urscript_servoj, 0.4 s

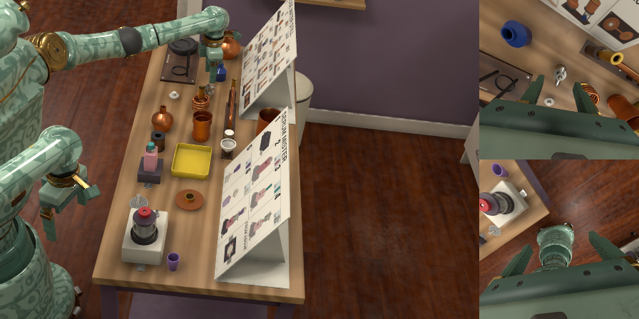R joints 127 38 -99 123 -102 103 -129, 401 -129 1000, 0 0 -100, 0 -100 0, 110. L joints 42 67 8 46 91 -126 -144, 377 743 856, 0 1 -100, 57 -82 -1, 57. Torso joints 239. Base. Camera 1005 -924 2066, -21 72 -66, 92 37 11
servoj([2.2164, 0.6638, -1.7268, 2.1498, -1.7838, 1.7926, -2.2560]) # right
rq_move(0) # right
servoj([0.7345, 1.1618, 0.1342, 0.8101, 1.5954, -2.1909, -2.5166]) # left
rq_move(123) # left
set_torso([0.239])
set_base([0.000, 0.000, 0.0000])

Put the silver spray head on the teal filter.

servoj([2.2166, 0.6644, -1.7266, 2.1509, -1.7837, 1.7927, -2.2557]) # right
servoj([0.6599, 1.1268, 0.1533, 0.8058, 1.5361, -2.0649, -2.5769]) # left
set_base([0.000, 0.000, 0.0001])
